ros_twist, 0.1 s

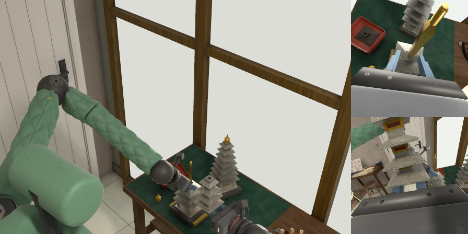R 547 -173 300, 28 96 0, 96 -28 0, 25. L 730 -8 158, 65 -19 -73, -27 -96 0, 46. Camera -350 -586 1314, 71 42 -56, 51 -86 -1

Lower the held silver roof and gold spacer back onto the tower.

right_twist: {linear: {x: 0.047, y: 0.043, z: 0.001}, angular: {x: 0.00, y: 0.00, z: 0.00}}
right_gripper: {position: 0.016}
left_twist: {linear: {x: -0.109, y: 0.048, z: 0.047}, angular: {x: 0.04, y: 0.03, z: 0.09}}
left_gripper: {position: 0.046}
